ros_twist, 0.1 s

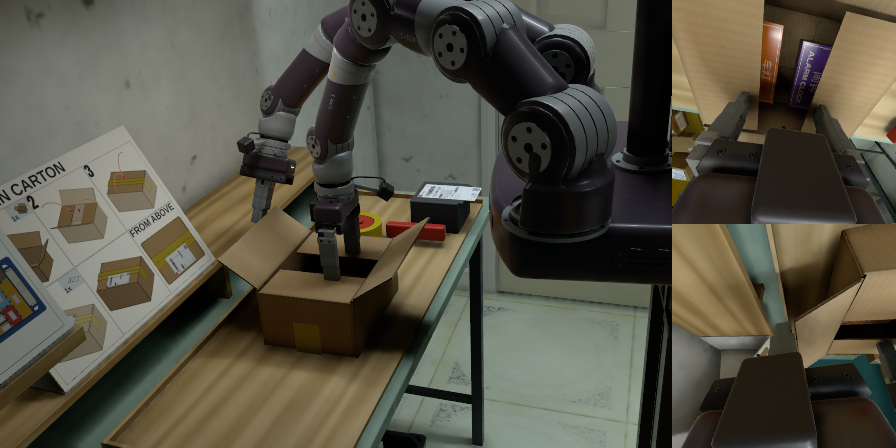R 615 -164 165, 17 41 -90, -98 9 -15, 0. L 423 -68 130, -1 1 -100, -10 -99 -1, 94. Base. Camera 69 1061 740, 28 -87 -41, -96 -26 -9

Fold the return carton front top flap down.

right_twist: {linear: {x: -0.130, y: 0.008, z: 0.086}, angular: {x: 0.00, y: 0.00, z: 0.00}}
right_gripper: {position: 0.000}
left_twist: {linear: {x: 0.000, y: 0.000, z: 0.000}, angular: {x: 0.00, y: 0.00, z: 0.00}}
left_gripper: {position: 0.094}
cmd_vel: {linear: {x: 0.000, y: 0.000}, angular: {z: 0.00}}
